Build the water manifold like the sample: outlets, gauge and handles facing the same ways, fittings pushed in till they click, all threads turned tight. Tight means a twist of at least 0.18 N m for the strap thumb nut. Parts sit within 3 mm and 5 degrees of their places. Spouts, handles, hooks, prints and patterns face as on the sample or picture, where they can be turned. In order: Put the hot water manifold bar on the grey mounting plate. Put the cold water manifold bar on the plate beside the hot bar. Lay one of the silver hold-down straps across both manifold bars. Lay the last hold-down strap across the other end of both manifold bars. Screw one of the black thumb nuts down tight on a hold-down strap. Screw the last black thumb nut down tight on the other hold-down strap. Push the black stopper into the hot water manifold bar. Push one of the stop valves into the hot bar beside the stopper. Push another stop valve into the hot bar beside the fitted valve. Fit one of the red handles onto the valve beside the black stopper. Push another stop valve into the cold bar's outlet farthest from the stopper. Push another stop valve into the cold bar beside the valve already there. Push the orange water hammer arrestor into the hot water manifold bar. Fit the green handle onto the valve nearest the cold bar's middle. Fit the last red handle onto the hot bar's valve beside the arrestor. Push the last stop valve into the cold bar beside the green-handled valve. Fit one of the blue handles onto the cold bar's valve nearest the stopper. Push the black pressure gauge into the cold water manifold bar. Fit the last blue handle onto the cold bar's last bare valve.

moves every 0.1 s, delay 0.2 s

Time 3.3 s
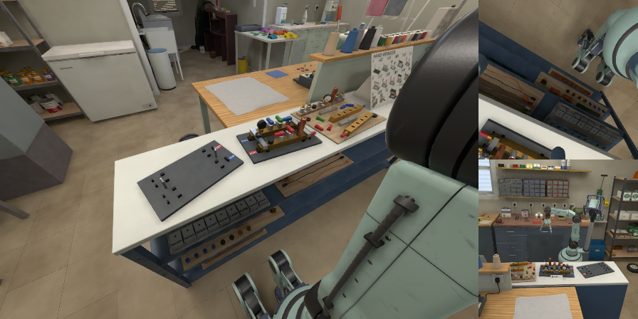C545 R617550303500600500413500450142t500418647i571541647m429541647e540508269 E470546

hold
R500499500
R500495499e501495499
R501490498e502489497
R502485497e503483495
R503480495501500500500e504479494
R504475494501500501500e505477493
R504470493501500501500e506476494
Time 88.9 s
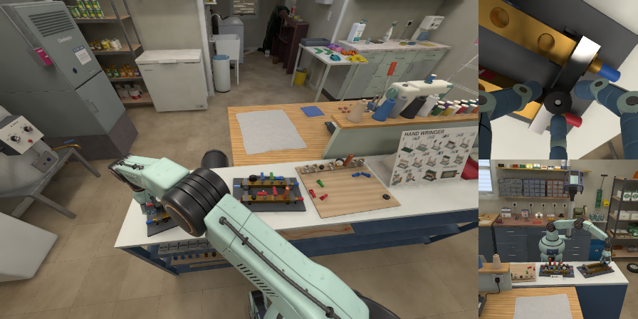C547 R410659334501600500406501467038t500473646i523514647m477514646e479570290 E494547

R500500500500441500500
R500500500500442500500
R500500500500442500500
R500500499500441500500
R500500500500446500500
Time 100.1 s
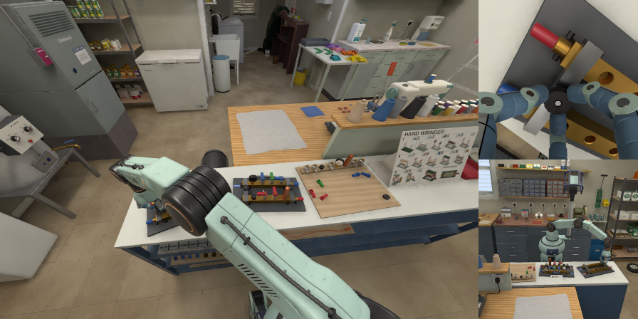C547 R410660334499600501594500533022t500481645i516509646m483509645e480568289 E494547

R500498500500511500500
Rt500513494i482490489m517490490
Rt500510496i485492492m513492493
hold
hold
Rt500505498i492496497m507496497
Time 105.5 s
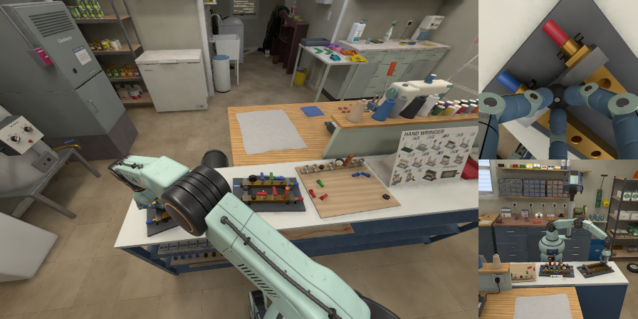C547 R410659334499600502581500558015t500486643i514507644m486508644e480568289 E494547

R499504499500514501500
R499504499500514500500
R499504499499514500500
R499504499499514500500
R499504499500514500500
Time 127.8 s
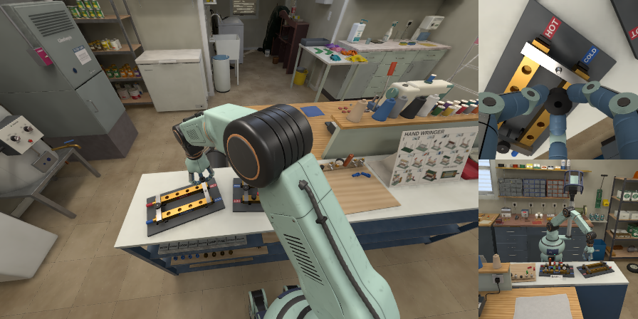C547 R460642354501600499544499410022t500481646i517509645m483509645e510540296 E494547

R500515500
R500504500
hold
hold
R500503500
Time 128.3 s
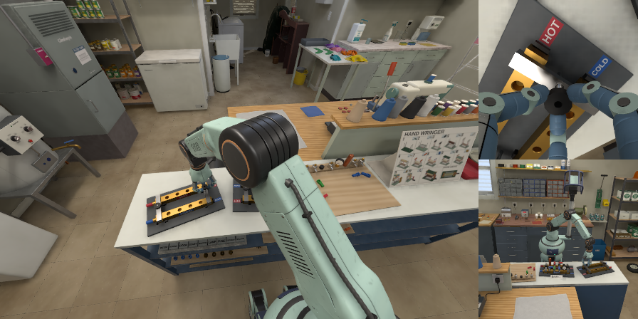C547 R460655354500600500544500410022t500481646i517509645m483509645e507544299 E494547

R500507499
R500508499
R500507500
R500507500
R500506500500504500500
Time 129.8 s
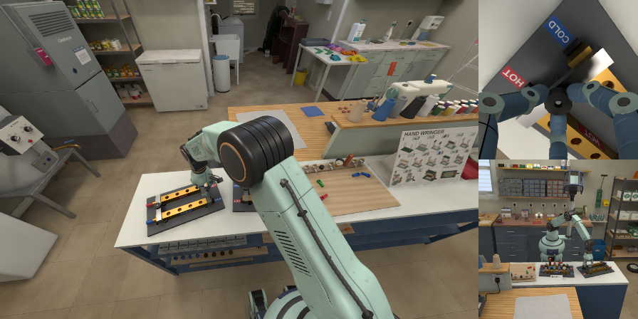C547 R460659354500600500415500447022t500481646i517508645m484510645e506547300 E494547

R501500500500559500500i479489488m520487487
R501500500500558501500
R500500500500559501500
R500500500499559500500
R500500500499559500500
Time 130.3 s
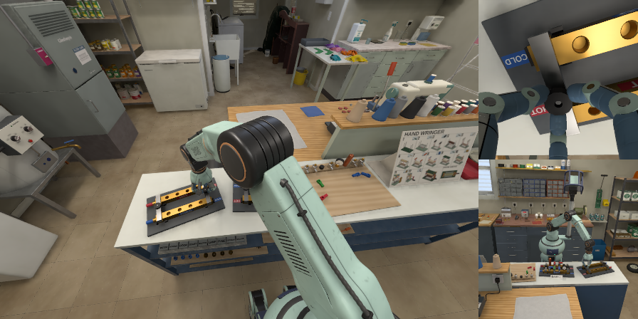C547 R460659354500600500415500552022t500481646i517509646m484509645e506547301 E494547

R500500500500558500500
R500500500500559500500
R500500500500559500500
R500500500500559500500
R500500500500559500500
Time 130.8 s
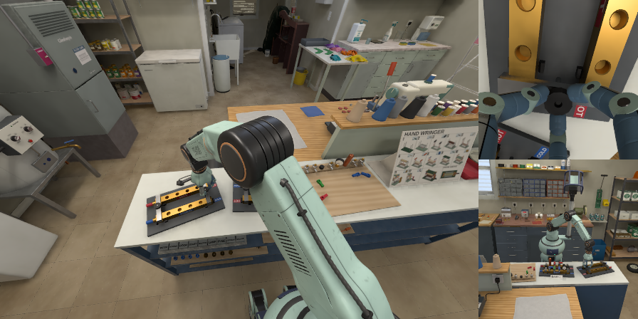C547 R460659354500600499508501600022t500481646i517509646m483509645e506547301 E494547

R500499500500559500500
R500499500500560500500
R500500500500559500500
R500500500500558500500
R500499500500559500500
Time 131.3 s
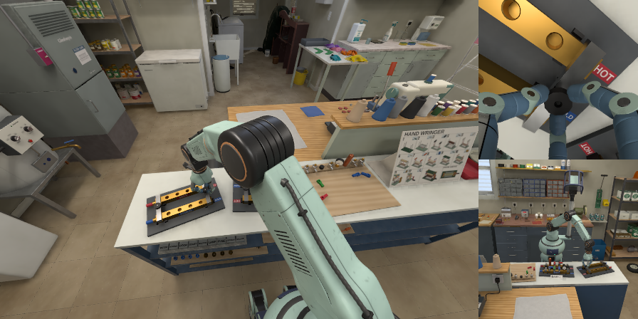C547 R460659354499600500593501536022t500481646i517509646m483509645e507547301 E494547

R500499500500556499500
R500499500500535499500
R500499500500513500500
hold
hold
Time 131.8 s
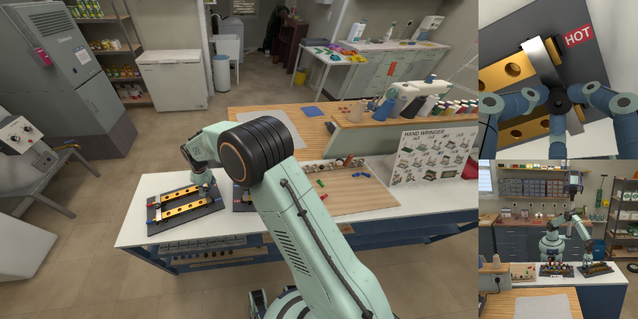C547 R460660354500600500584500445022t500481646i517509646m483509645e506547301 E494547

Rt500513494i484491491m516490491
Rt500504498i494497497m506497497
Rt500499500i501500500m499500500
Rt500497500i503501500m497501500
R500500500t500495500i504502500m496502500
hold
Ri503502500
Rt500498500m498502500
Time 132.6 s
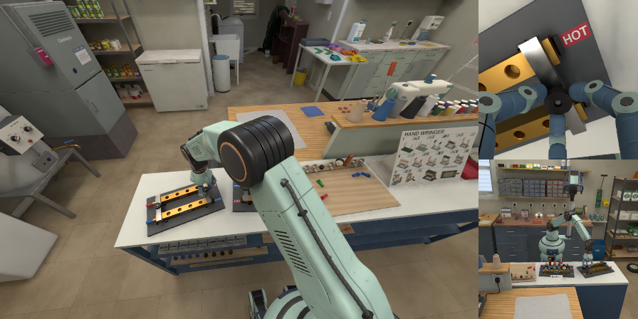C547 R460659354500600500583500444028t500478646i519510646m480510646e506546301 E494547

R500500500500496500500i502502501m498502501
R500500500500475500500t500498501
R500500500500454500500
R500500500500444500500
R500500500500442500500
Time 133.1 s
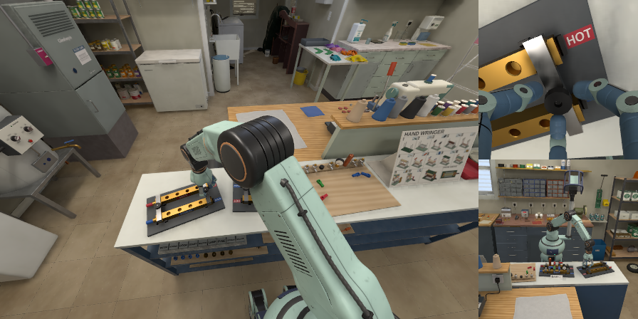C547 R460659354500600500591500458036t500474646i523513646m477513646e506547301 E494547

R500500500500441500500
R501500500500441500500
R501500500500442500500
R500500500500441500500
R499500500500441500500
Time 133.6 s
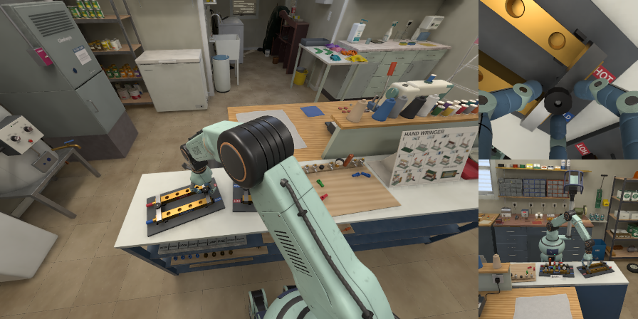C547 R460659354500600500580500560038t500473647i523513647m477513647e506547301 E494547

R500500500500441500500
R500500500500441500500
R500499500500441500500
R500499500500441500500
R500500500500441500500
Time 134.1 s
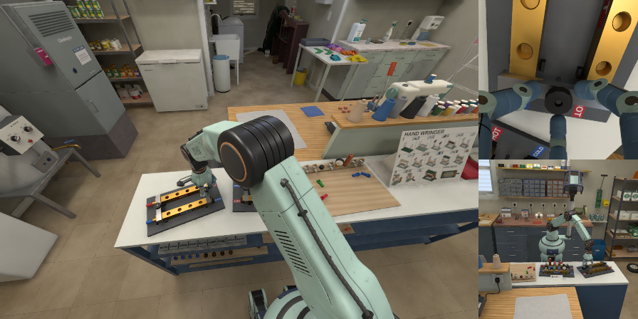C547 R460659354500600500482500598038t500473647i523513647m477513647e506546301 E494547

R500500500500441500500
R500500500500442500500
R500500500500442500500
R500500500500442499500
R500500500500441499500
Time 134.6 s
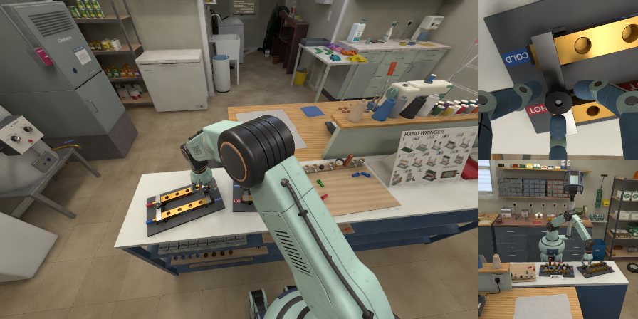C547 R460659354500600500404500528038t500473647i523513647m477513647e507546301 E494547

R500500500500441500500
R500500500500441500500
R500500500500441500500
R500500500500441500500
R500500500500445500500
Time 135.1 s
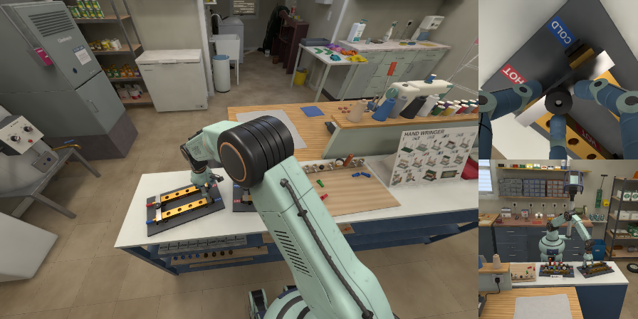C547 R460659354500600500432500427038t500473647i523513647m477513647e506547301 E494547

R500500500500466500500
R500500500500488500500
hold
hold
Rt500507500i494497500m505497500
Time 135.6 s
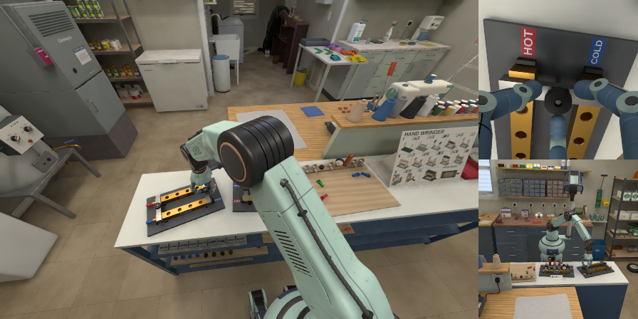C547 R460659354500600500500500400038t500473647i523513647m477513647e506547301 E494547

Rt500504499i497499499m502499499
Rt500509497i489494496m510494496
Rt500505500i496497500m504498500
Rt500503501i498498501m502499501
Rt500503499i495497498m504498498
Rt500510494i486492491m514492492
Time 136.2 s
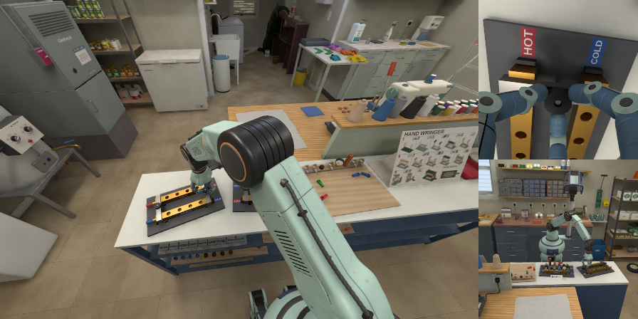C547 R460659354500600500500500400025t500480645i517510645m482510645e506547301 E494547

Rt500517490i478487485m522487486
R500500500500504500500m521488487
R500499500500524500500i480488488
R500499500500546500500t500515492
R500499500500557500500m520488488
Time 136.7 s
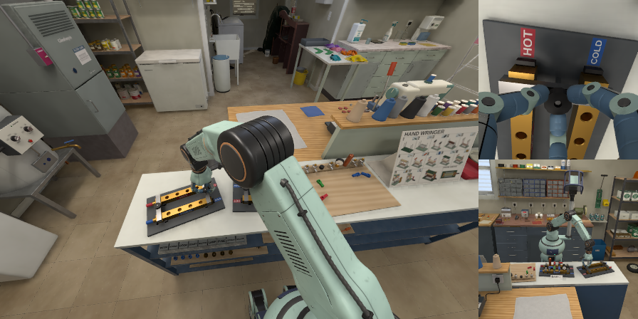C547 R460659354500600500499500400022t500481645i516509645m483510645e506547300 E494547

R500499500500559500500
R500500500500559500500
R500500500500559500500
R500499500500559500500
R500499500500560500500i479489487
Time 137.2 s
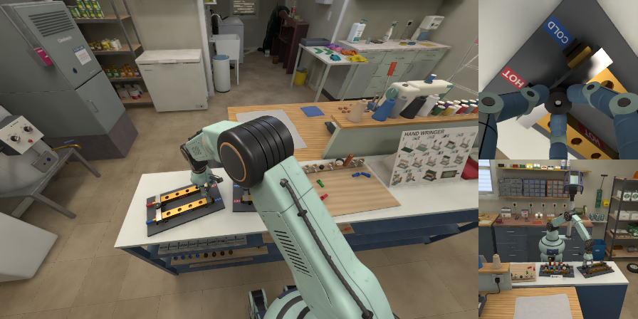C547 R460659354500600500421500439022t500481645i516509645m483510645e506547301 E494547

R500500500500560500500
R500499501500559500500
R500499501500559500500
R501500500500559500500
R501500500500558500500
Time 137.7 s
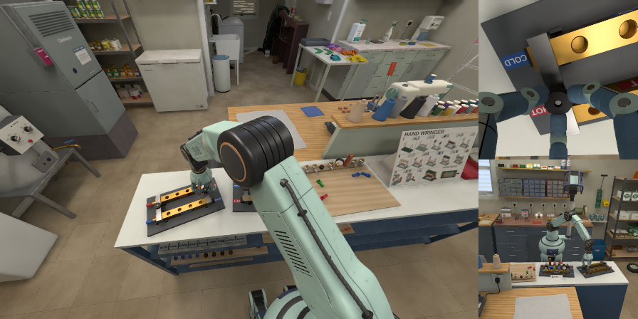C547 R460659354500600500415500553022t500481645i516509645m484510645e506547301 E494547

R501499500500559500500
R501499500500560500500
R501500500500560500500
R501500500500559500500
R501499500500558500500
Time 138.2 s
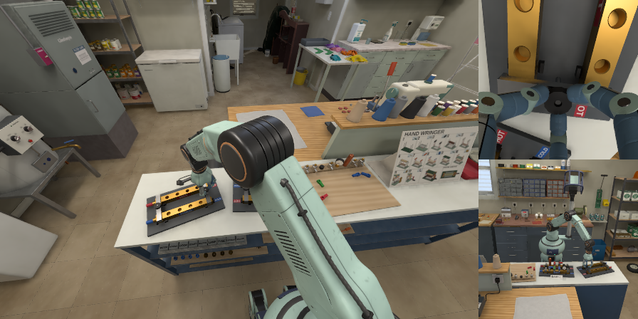C547 R460659354500600500510500599022t500481645i516509645m484510645e507547301 E494547

R500499500500559500500
R500500500500559500500
R500500500500560500500i479490487m519488488
R500499500500559500500
R500499500500559500500
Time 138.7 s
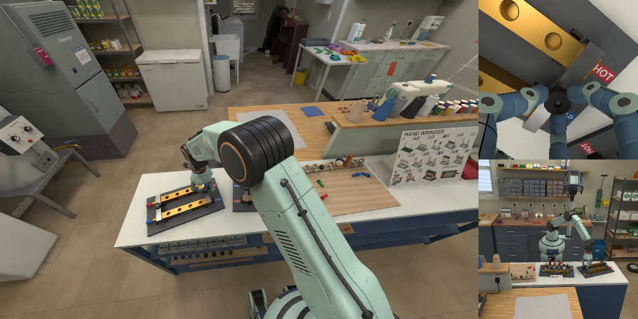C547 R460660354500600500594500535022t500481645i516509645m484510645e506547301 E494547

R500500500500555500500
R500499500500534500500
R500499500500512500500
hold
hold
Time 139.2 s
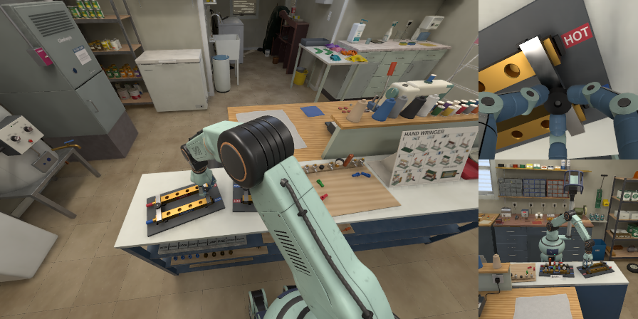C547 R460660354500600500583500444022t500481645i516509645m483509645e506547301 E494547

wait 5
Rt500508497i489494495m510494495
Rt500499500i499500500m501500500
Rt500498500i502501500m498501500
Rt500496500i503502500m497502500
hold
hold
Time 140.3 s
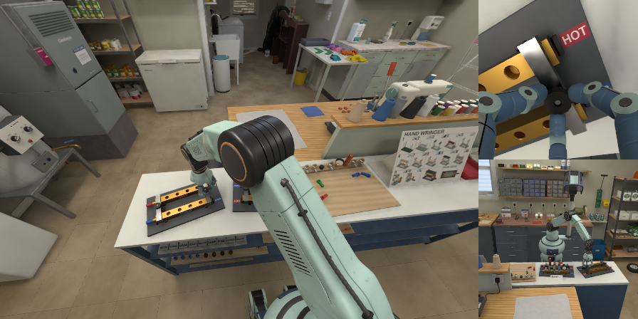C547 R460659354500600500582500443025t500479646i517510646m482510646e506546301 E494547

Rt500498500i503501500m499501500
Rt500498501i503502501m498501501
R500500500500487500500t500498501i503502501m498502501
R500500500500464500500t500498501i503501501
R500500500500447500500
R500500500500442500500m499501500
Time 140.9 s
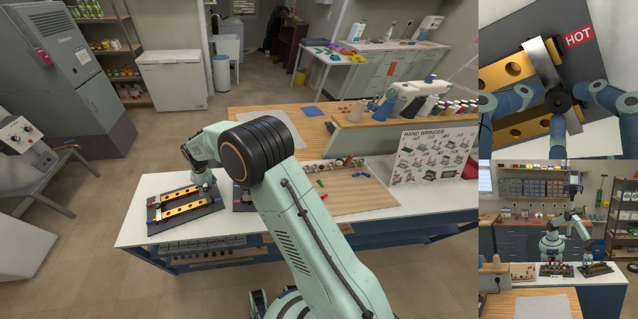C547 R460659354500600500590500456035t500474646i522513646m478513646e506546301 E494547

R500500500500442500500
R500500500500441500500
R500500500500441500500
R500500500500441500500
R500500500500442500500
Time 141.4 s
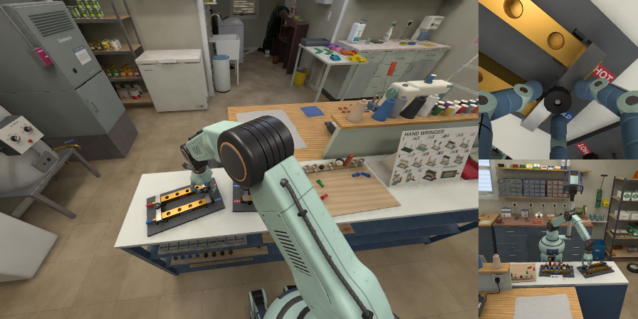C547 R460659354500600500581500559037t500474647i523513647m477514646e506547301 E494547

R500500500500441500500
R500500500500441500500
R500500500500442500500
R500499500500441500500
R500499500500442500500
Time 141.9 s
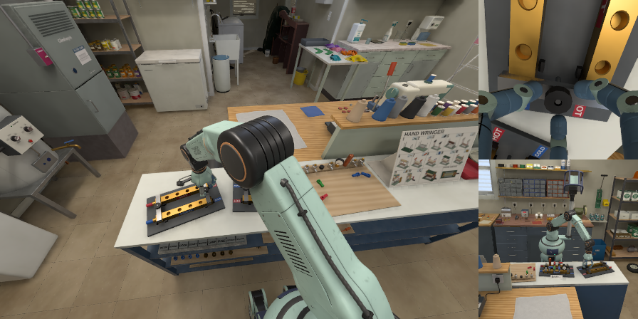C547 R460659354500600500484500599037t500474647i523513647m477514646e506547301 E494547

R500500500500441500500
R500500500500442500500
R500500500500441500500
R500500500500441500500
R500500500500442499500
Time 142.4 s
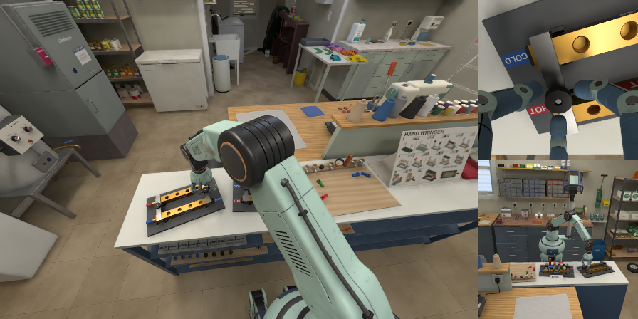C547 R460659354500600500405500530037t500474647i523513647m477514646e506546301 E494547

R500500500500441499500
R500500500500441500500
R500500500500441500500
R500500500500441500500
R500500500500442500500
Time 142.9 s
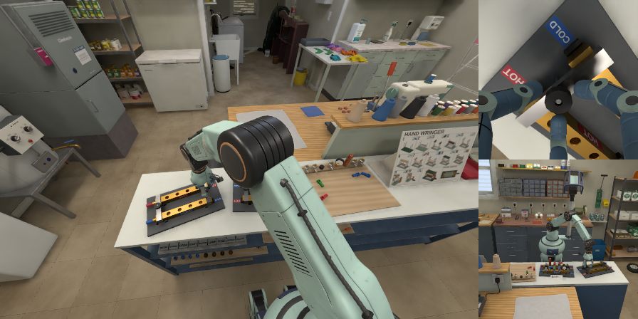C547 R460659354500600500422500437037t500474647i523513647m477514646e506547301 E494547

R500500500500441500500
R500500500500441500500
R500500500500454500500
R500500500500478500500
hold
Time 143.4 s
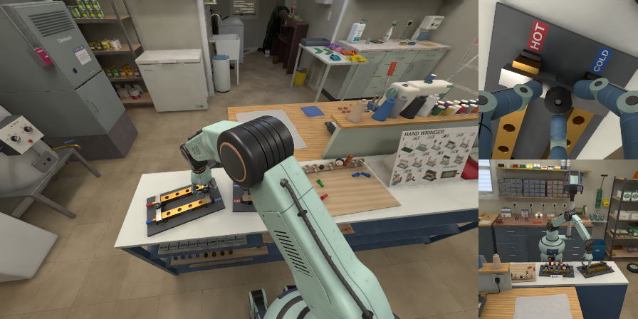C547 R460659354500600500530500405037t500474647i523513647m477514646e506547300 E494547

hold
R500500500500500500500t500506500i495497500m504497500
Rt500511500i490495500m509494500
Rm509494500
Rt500505498i494497497m506497498
Rt500510494i487492492m513493493
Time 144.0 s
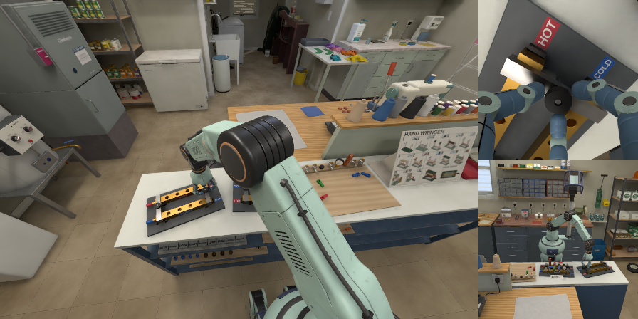C547 R460659354500600500540500408029t500479647i520511647m480512646e506547300 E494547

Rt500517490i479487486m521488486
R500500500500504500500t500518490i478487486m521487486
R500500500500524500500m521488487
R500499500500547500500t500517491m520488487
R500499500500557500500
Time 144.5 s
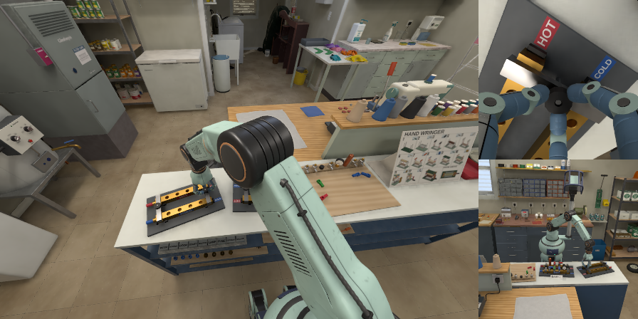C547 R460659354500600500539500408022t500481646i517509646m483510646e506547300 E494547

R500499500500558500500m520487487
R500499500500558500500
R500499500500558500500
R500499500500559500500
R500499500500559500500
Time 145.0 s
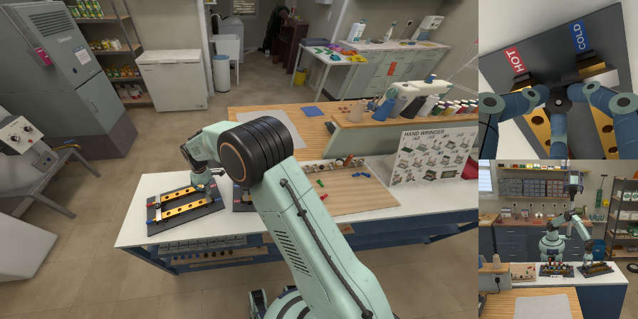C547 R460659354500600500443500417022t500482646i517509646m484510645e506547301 E494547

R500499500500559500500
R500499500500559500500
R500499500500559500500
R500499500500559500500
R500499500500558500500
